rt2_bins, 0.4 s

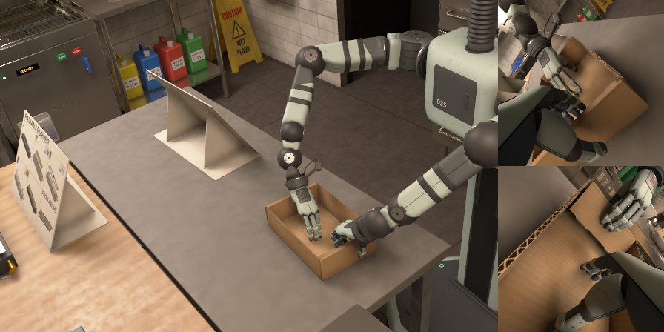R 516 -115 13, 1 1 -100, 18 98 1, 81, tips 12 -11 103, 17 87 105, 3 92 105, -11 90 103. L 503 60 54, 1 -8 -100, -12 99 -8, 51, tips 13 -8 105, 18 -72 105, 4 -72 105, -10 -71 102. Base. Camera 1104 931 1090, -31 -76 -58, -87 46 -14

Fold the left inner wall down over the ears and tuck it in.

0 128 128 128 128 128 128 0 128 128 128 128 128 128 128 128 128 128 128 128 128 131 117 169 133 128 99 128 128 128 128 129 128 128 128 128 128 128 128 128 128 128
